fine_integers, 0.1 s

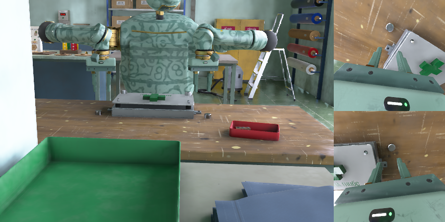R 484 -204 101, -2 0 -100, 17 -98 0, 42. L 457 195 108, 0 1 -100, 25 -97 -1, 42. Base. Camera 1954 113 377, -97 -4 -24, -4 100 2
48408,-20397,10143,-31288,-2748,257,4196,45704,19534,10818,-31099,-3969,-33,4197,0,0,0

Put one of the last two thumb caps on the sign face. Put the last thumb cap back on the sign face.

50147,-21279,7386,-29627,-10503,128,4196,48763,21085,9862,-29189,-11658,-16,4197,0,-5,-1
